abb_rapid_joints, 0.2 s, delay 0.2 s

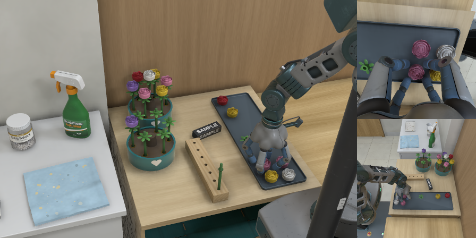R joints 52 -96 14 133 0 33 -95, 368 63 29, 0 0 -100, -75 66 0, 50, tips 0 -35 157, 35 0 157, 0 34 157, -35 0 157. Torso joints 534. Base. Camera -561 643 1059, 74 -24 -63, -29 -96 2
MoveAbsJ [52.1,-95.7,13.7,133.4,0.2,33.0,-95.3], vmax, fine, tool0;
g_MoveTo 50.3;
Set_thumb [0.0,-34.9,157.2];
Set_index [34.7,0.0,157.4];
Set_middle [0.0,34.3,157.4];
Set_ring [-34.8,0.0,157.2];
Set_torso [533.7];
Set_base [0.0,0.0,0.0];

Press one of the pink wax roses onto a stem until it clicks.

g_MoveTo 21.0;
Set_thumb [0.0,-20.7,157.3];
Set_index [19.9,0.0,157.5];
Set_middle [0.0,23.6,157.6];
Set_ring [-20.3,0.0,157.3];
